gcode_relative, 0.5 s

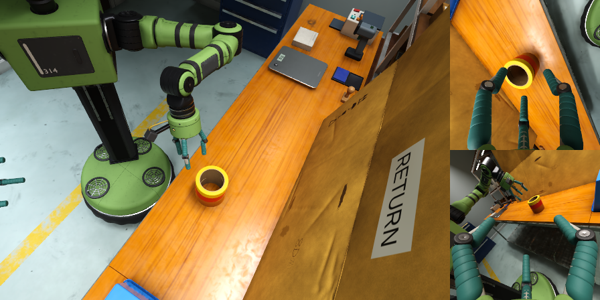R 470 -117 222, 5 100 -7, 100 -5 2, 102. L 473 317 193, 35 6 -94, -71 -63 -30, 70. Camera 850 243 838, -49 23 -84, 27 96 11

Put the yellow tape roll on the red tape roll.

T2 G91 G1 X-15.0 Y-2.0 Z8.1
